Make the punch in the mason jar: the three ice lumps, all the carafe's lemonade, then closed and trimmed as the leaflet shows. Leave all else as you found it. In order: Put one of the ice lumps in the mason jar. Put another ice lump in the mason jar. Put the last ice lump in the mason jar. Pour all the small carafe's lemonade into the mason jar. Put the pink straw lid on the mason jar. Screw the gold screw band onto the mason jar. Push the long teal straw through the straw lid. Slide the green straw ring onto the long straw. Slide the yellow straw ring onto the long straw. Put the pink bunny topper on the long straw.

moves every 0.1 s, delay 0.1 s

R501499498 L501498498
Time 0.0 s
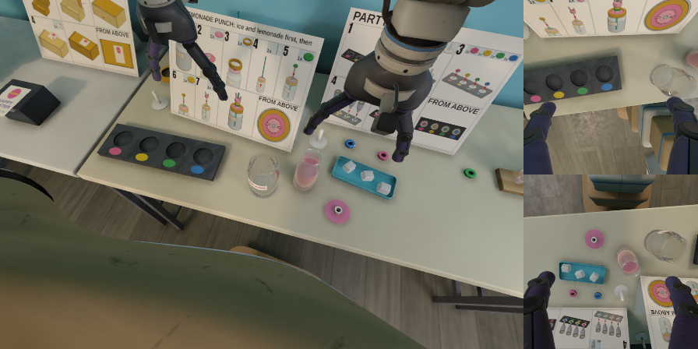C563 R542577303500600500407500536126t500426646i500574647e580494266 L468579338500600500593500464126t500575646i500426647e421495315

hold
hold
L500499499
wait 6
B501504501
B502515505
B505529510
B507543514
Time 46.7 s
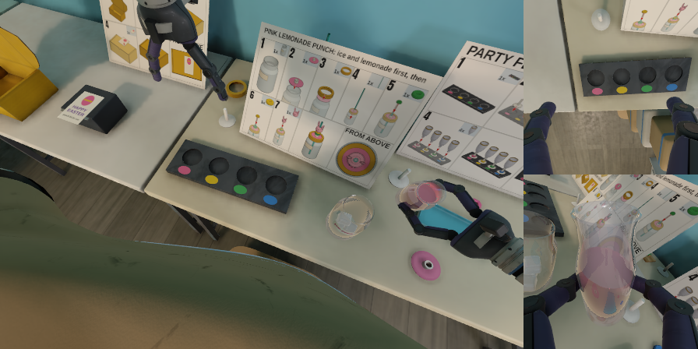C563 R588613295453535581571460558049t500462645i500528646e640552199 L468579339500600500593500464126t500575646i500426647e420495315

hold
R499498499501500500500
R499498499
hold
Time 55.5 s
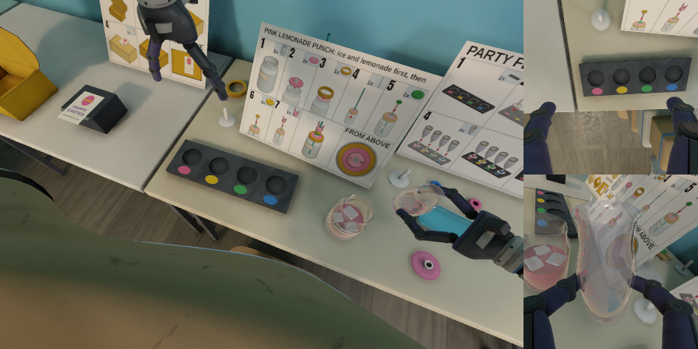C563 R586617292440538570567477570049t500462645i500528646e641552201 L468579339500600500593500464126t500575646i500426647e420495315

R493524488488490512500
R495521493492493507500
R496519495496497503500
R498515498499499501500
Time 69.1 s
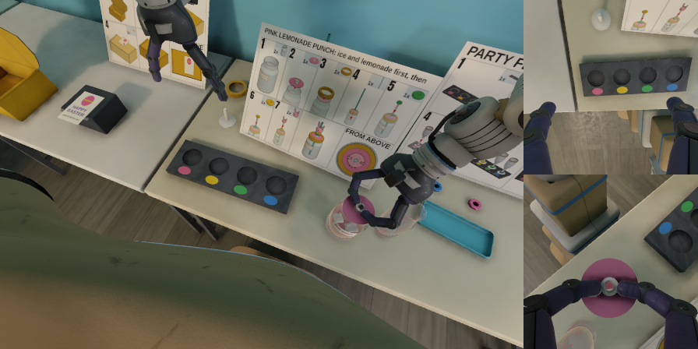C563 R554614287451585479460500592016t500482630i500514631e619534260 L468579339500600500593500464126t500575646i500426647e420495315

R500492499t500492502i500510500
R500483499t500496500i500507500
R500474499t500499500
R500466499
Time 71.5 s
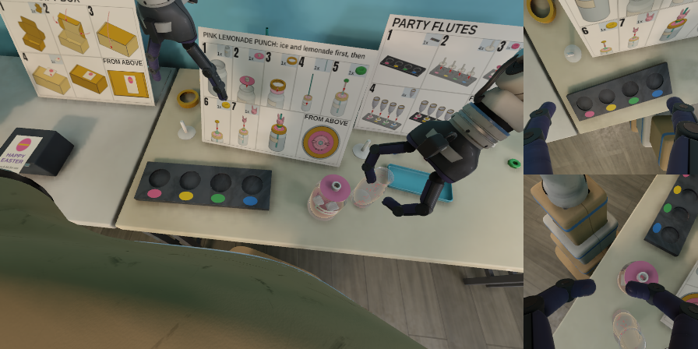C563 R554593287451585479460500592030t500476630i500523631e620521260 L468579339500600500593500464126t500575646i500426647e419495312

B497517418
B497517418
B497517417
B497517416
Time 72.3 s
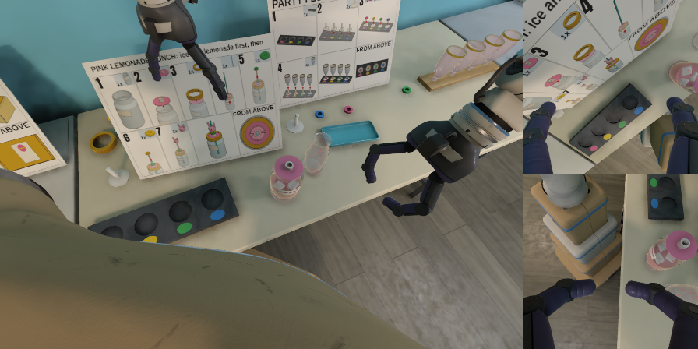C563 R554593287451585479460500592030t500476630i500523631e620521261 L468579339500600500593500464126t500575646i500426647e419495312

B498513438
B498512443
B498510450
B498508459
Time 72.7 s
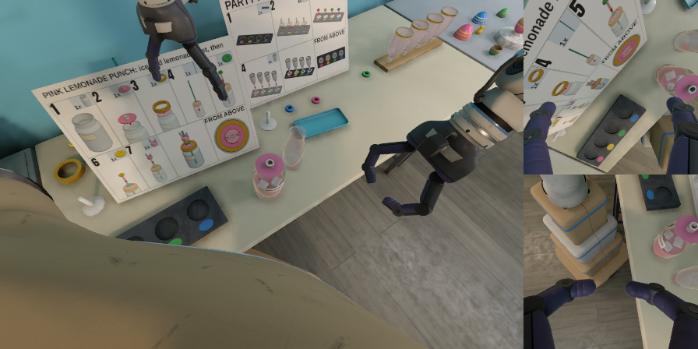C563 R554593287451585479460500592030t500476630i500523631e621521259 L468579339500600500593500464126t500575646i500426647e419495313

B499506468
B499504477
B499503486
hold
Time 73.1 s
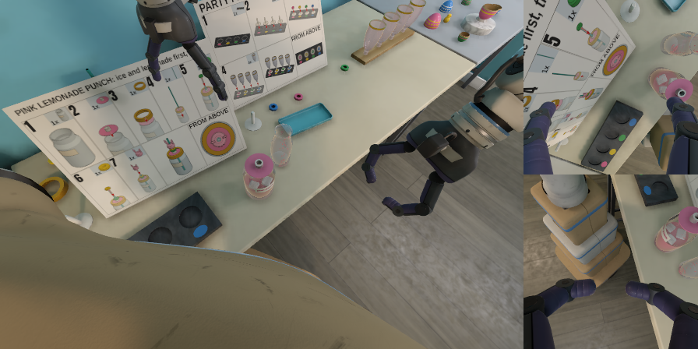C563 R554593287451585479460500592030t500476630i500523631e620521258 L468579338500600500593500464126t500575646i500426647e420495314

hold
hold
hold
L496501495499497498500t500491500i500510500
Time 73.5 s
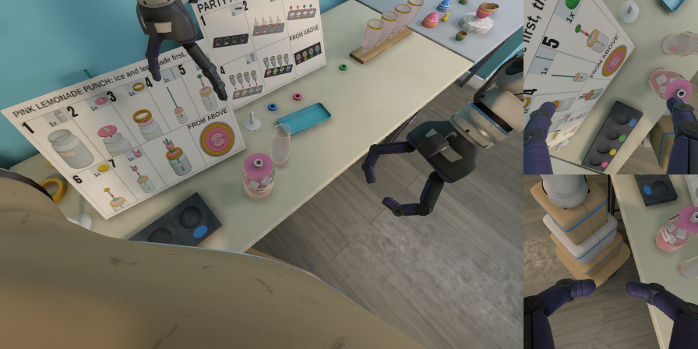C563 R554593287451585479460500592030t500476630i500523631e620521257 L468579338500600500593500464126t500575646i500426647e420495315

L490503490499493496500t500488500i500512500
L481507483497487492500t500489500i500511500
L473511476495481488500t500492500i500510500
L465515470494475485500t500493500i500510500
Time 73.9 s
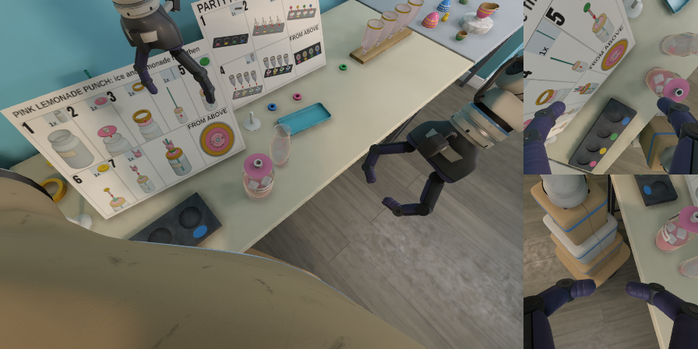C563 R554593287451584479460500592030t500476630i500523631e620521257 L462581334509600497597491477107t500562646i500438647e411498313

L462516467493472484500i500504500
L461517465492470483500t500494500i500504500
L465516466492472485500t500502500i500505500
L474511473493478490500t500491501i500522499
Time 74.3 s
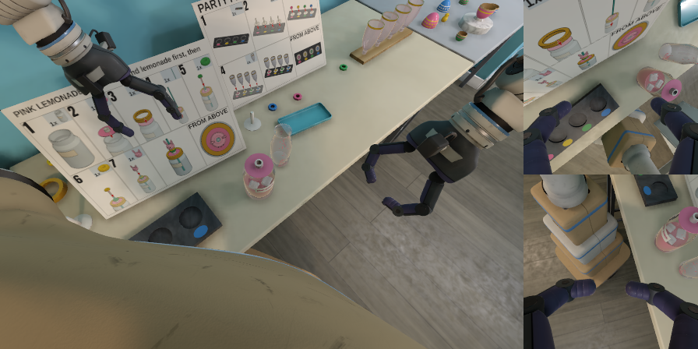C563 R554593287451585479460500592030t500476630i500523631e621521257 L448589320534594497592467519093t500555646i500446647e381521298

Re498500501 L483506482493484494500t500498500i500501500e485530469
L486503487494488497500t500494500i500506500e489509475
L484504487494488497500t500502499i500490500e490507473
L483504486494487497500e492510470
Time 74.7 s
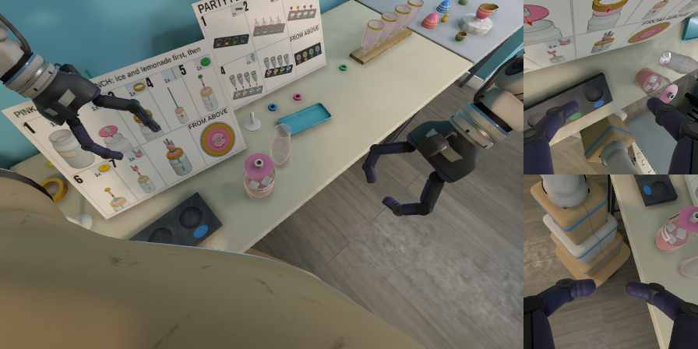C563 R554593287451584479460500592030t500476630i500523631e621521257 L440592313544590498581461543080t500551647i500454647e371538281

L477504481490481496500e491506462
L471505476485474495500e492502451
L468504474483471495500e494494448
L468503473483470496500e498487448
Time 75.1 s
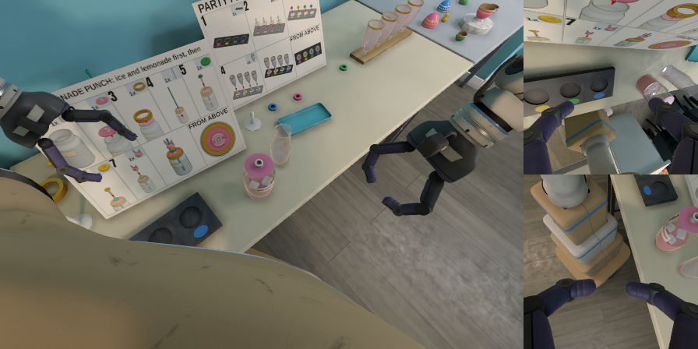C563 R554593287451585479460500592030t500476630i500523631e621521258 L430594305551586498560466572088t500553646i500448647e368542264

L470499474483470499500e503476455
L471496475482470502500e505469464
L473493477482471505500e507462472
L475491478482472506500e509459478
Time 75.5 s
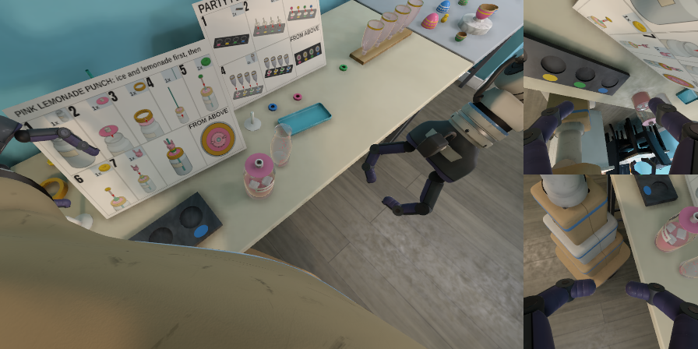C563 R555593288451585479460500592030t500476630i500523631e621521258 L417594295552585499522488597089t500553646i500448647e368533244

L475490478482471507500e512457481
L475490480483471508500e513461486
L476492483484470509500
L477493485486470510500
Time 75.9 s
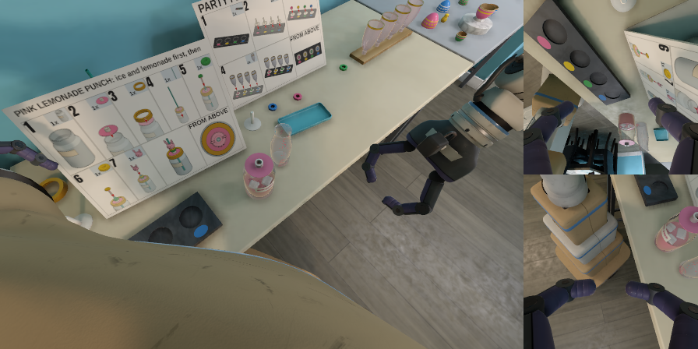C563 R554593288451585479460500592030t500476630i500523631e621521258 L406590287543590498479513597089t500553646i500448647e373516235

L478493487487470511500e510481494
L478494489487469512500e510476499
L478497492488469512500e507481503
L476501495489469512500e502490506
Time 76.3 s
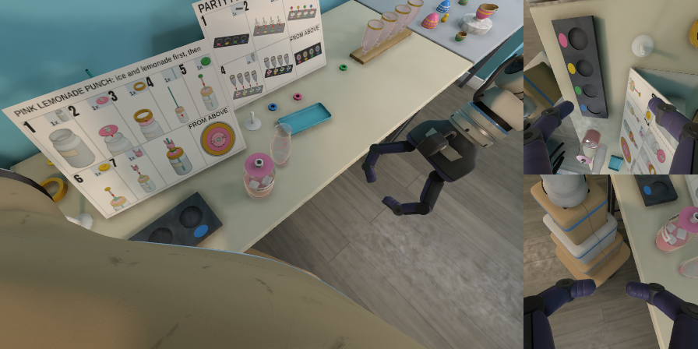C563 R554593288451585479460500592030t500476630i500523631e621521258 L395589282529595496436523574089t500553646i500448647e378507232

L474507500491469511500
L472513505493468511500
L472519510495469511500e493502519
L473523514496469511500e492502524
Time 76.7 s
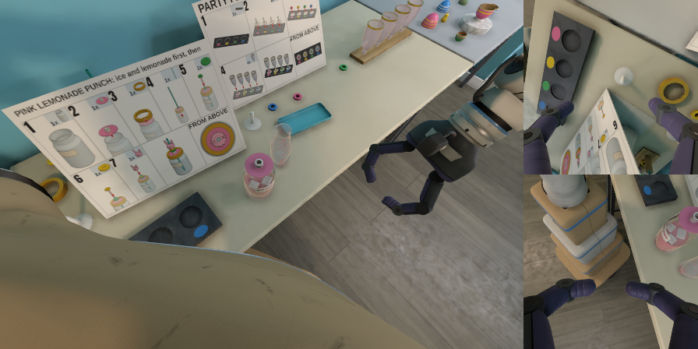C563 R554593288451585479460500592030t500476630i500523631e621521258 L384593283517598494408518534089t500553646i500448647e377505235

L473528520497471510500e489508530
L474533525499474508500e486518532
L475538531501476506500
L477540534503479505500
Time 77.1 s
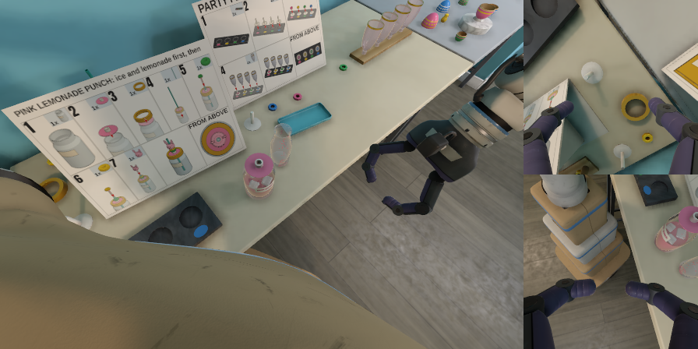C563 R554593288451585479460500592030t500476630i500523631e621521258 L372606292507600495400506493089t500553646i500448647e373509247

L478541535503480505500
L480540533503482505500
L485534527503486504500
L490527519502490503500
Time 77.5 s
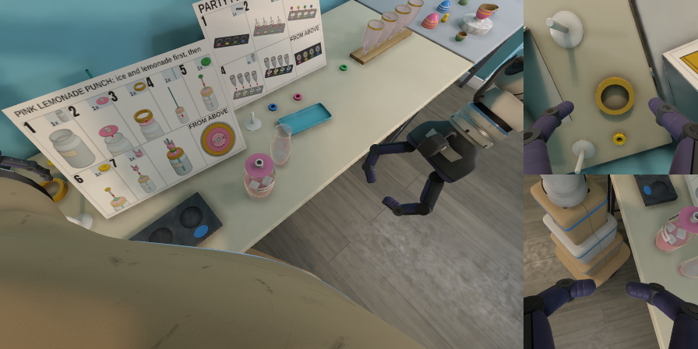C563 R555593288451585479460500592030t500476630i500523631e621521258 L362624306502600498406501466089t500553646i500448647e369520262

L495517510
L499510504501498501500
L500503500
L501500499
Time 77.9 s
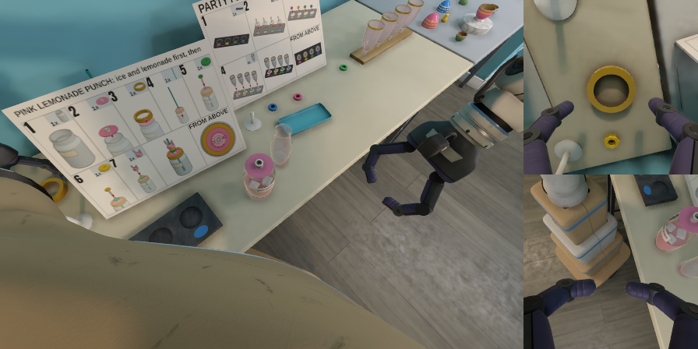C563 R555593287451585479460500592030t500476630i500523631e621521257 L360631310500600500409500459089t500553646i500448647e369526269

hold
hold
hold
hold
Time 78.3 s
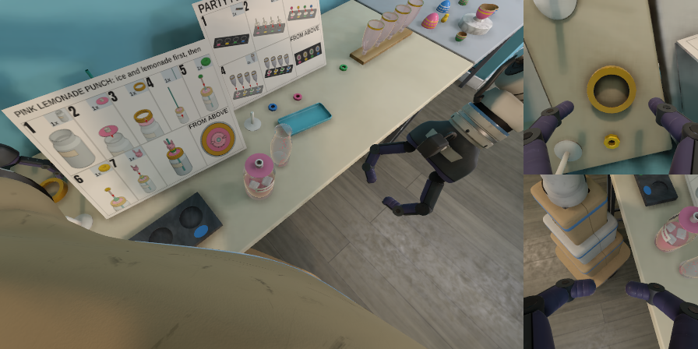C563 R555593287451585479460500592030t500476630i500523631e621521258 L360631310500600500409500460089t500553646i500448647e369526269

L501497499
L501497498
L501497498
hold
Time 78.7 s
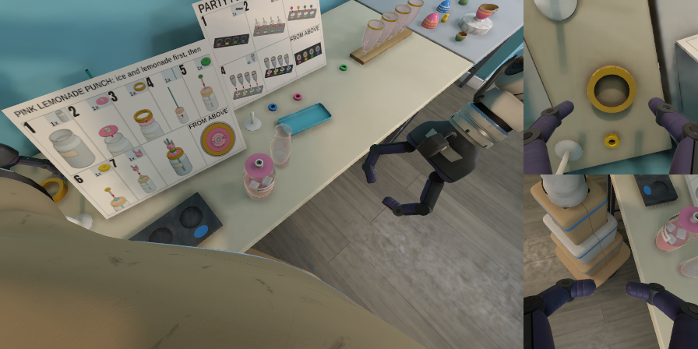C563 R555593287451585479460500592030t500476630i500523631e621521258 L360631310500600500409500460089t500553646i500448647e369525269

hold
hold
L500502498
L499507497
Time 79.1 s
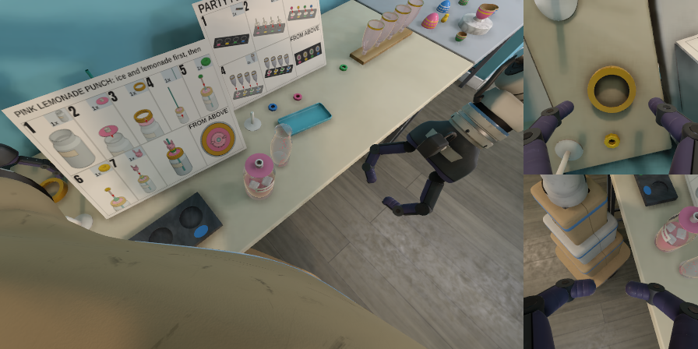C563 R555593287451585479460500592030t500476630i500523631e621521258 L360631310500600500409500460089t500553646i500448647e369525268

L499514497
L499518497
L499519498
L500516498
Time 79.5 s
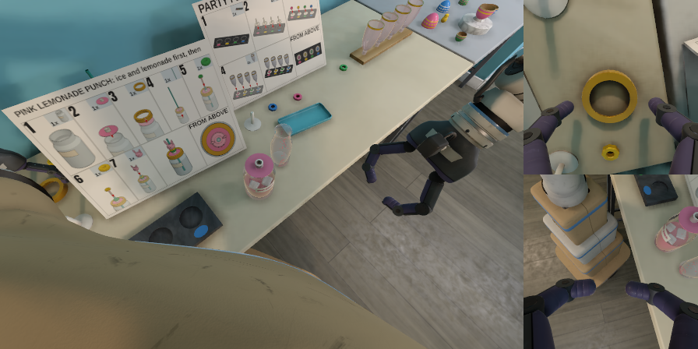C563 R555593288451585479460500592030t500476630i500523631e621521258 L360638309500600500409500460089t500553646i500448647e369528271

L501510498
L501505498
hold
hold
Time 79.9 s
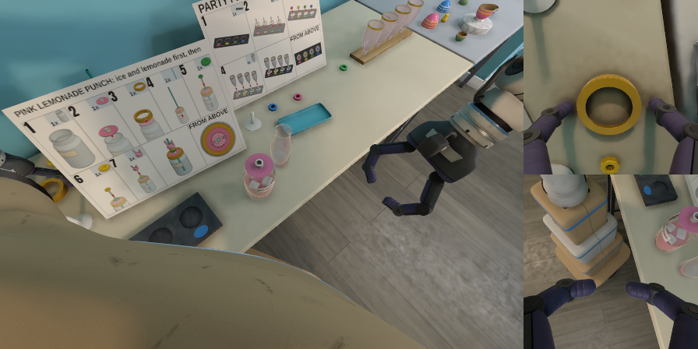C563 R555593287451585479460500592030t500476630i500523631e621521258 L360642309500600500409500460089t500553646i500448647e369530274

hold
Lt500492500i500504500
hold
Lt500494500i500504500
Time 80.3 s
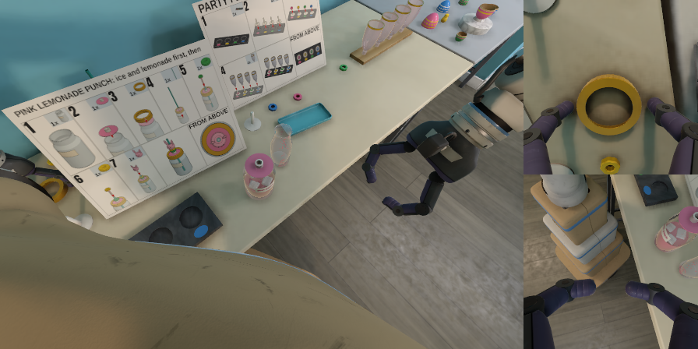C563 R555593287451585479460500592030t500476630i500523631e621521258 L360642309500600500409500460084t500549646i500449647e369530274

Lt500499500i500505500
Li500505500
Lt500505500i500505500
Li500505500
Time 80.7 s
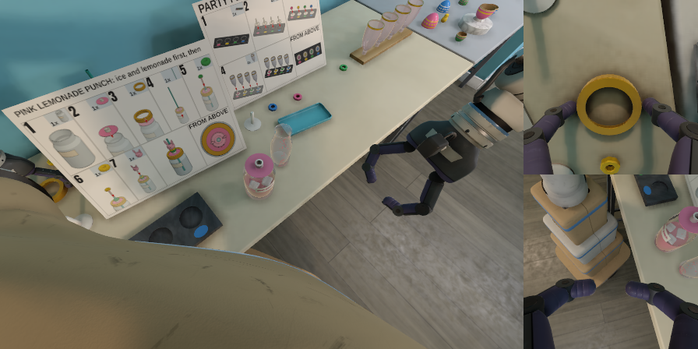C563 R555593287451585479460500592030t500476630i500523631e621521258 L360642309500600500409500460076t500546646i500453647e369530274

Li500505500
Li500505500
Li500505500
Li500505500
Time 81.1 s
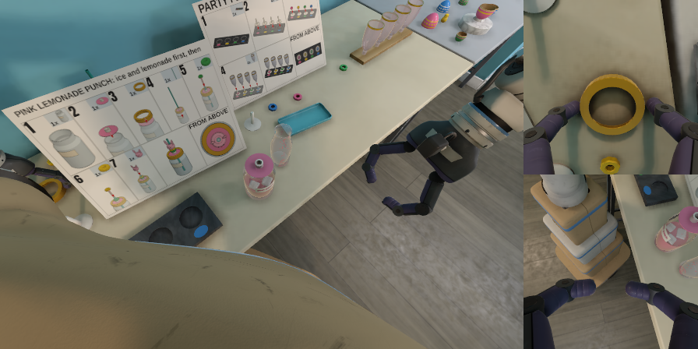C563 R555593287451585479460500592030t500476630i500523631e621521258 L360642309500600500409500460076t500550646i500458647e369530274

Li500505500
Li500505500
L500499499i500505500
Li500505500
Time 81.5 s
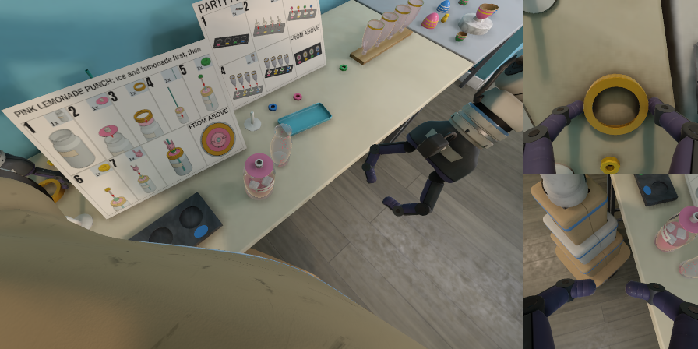C563 R555593287451585479460500592030t500476630i500523631e621521258 L360642309500600500409500460072t500551646i500462647e369530274

Li500505500
Lt500493500i500506499
Lt500482499i500519496
Lt500473497i500532491
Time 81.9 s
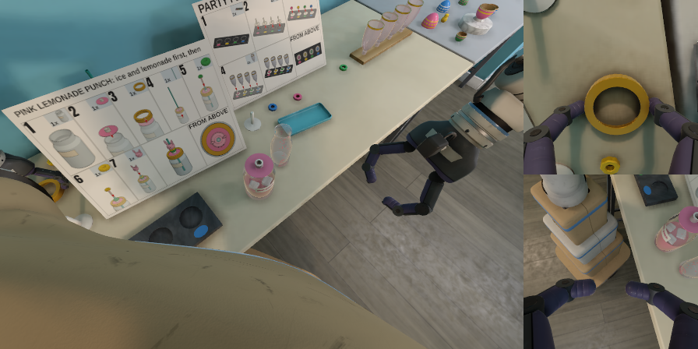C563 R554593288451585479460500592030t500476630i500523631e621521258 L360642309500600500409500460069t500550646i500464647e369530274

Lt500472496i500537488
Lt500472496i500539487
Lt500473496
hold
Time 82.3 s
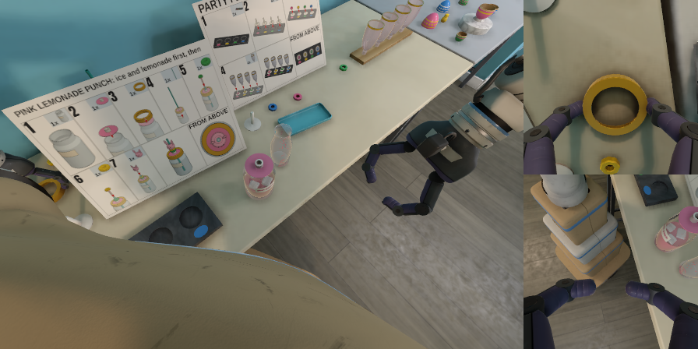C563 R554593287451585479460500592030t500476630i500523631e621521258 L360642309500600500409500460066t500547646i500464646e369530274

Li500538488
hold
Rt500498502i500502502
Rt500488511i500512511
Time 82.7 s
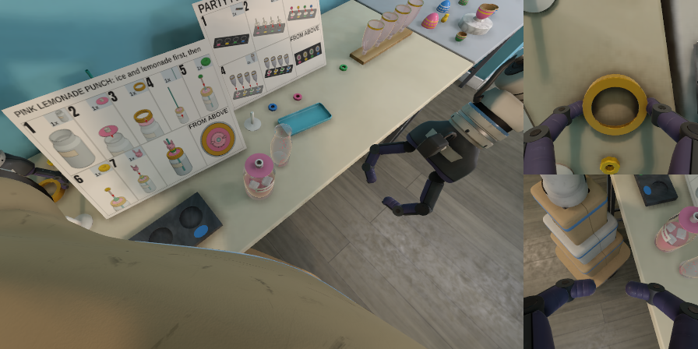C563 R554593287451585479460500592030t500476630i500523631e621521258 L360642309500600500409500460066t500547646i500464646e369530274

Rt500472517i500531517
Rt500461514i500539514
Rt500465506i500534506
Rt500477499i500523499
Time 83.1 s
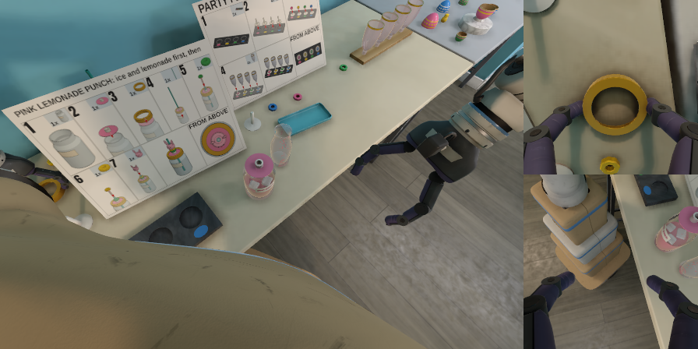C563 R555593287451585479460500592099t500442648i500557648e621521258 L360642309500600500409500460066t500547646i500464646e369530274

Rt500489498
hold
hold
R499500499503498500500t500512500i500488500 L501496499
